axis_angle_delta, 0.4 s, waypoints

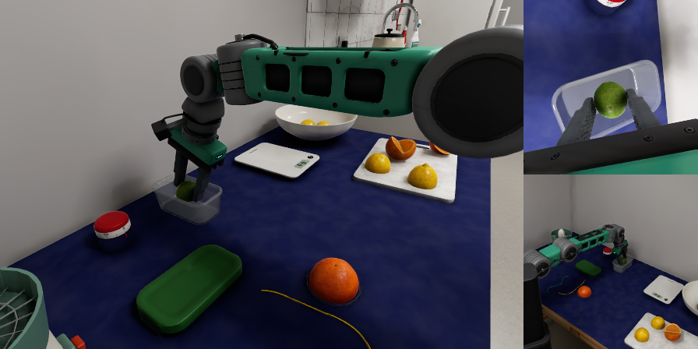R 335 -728 65, 17 -33 -93, 43 -83 37, 48. Camera 456 -169 388, -42 -77 -47, -87 49 -2

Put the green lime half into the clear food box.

position: 0.0 0.0 -3.4; rotation: -0.10 0.02 1.00 0.8; gripper: 5.8
